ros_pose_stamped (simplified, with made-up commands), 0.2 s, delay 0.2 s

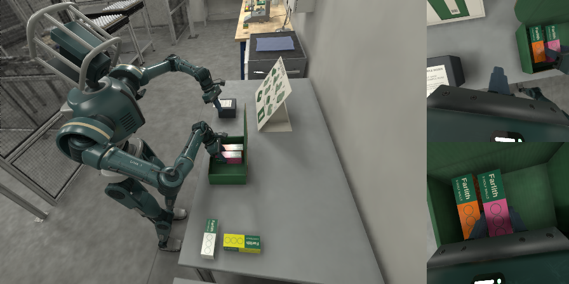R 503 -11 925, 46 -3 -89, -4 -100 1, 44. L 487 221 1049, 36 -17 -92, -46 -89 -2, 0. Base. Camera 556 -701 1701, -10 71 -69, 99 3 -11
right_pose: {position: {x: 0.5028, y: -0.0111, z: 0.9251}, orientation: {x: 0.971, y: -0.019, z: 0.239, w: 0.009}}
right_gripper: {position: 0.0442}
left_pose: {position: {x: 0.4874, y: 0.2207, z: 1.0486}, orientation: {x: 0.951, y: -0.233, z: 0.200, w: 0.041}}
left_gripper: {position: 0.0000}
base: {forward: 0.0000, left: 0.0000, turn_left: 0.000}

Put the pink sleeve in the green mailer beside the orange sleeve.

right_pose: {position: {x: 0.5028, y: -0.0004, z: 0.9200}, orientation: {x: 0.971, y: -0.019, z: 0.240, w: 0.009}}
right_gripper: {position: 0.0582}
left_pose: {position: {x: 0.4873, y: 0.2207, z: 1.0486}, orientation: {x: 0.951, y: -0.233, z: 0.200, w: 0.041}}
left_gripper: {position: 0.0001}
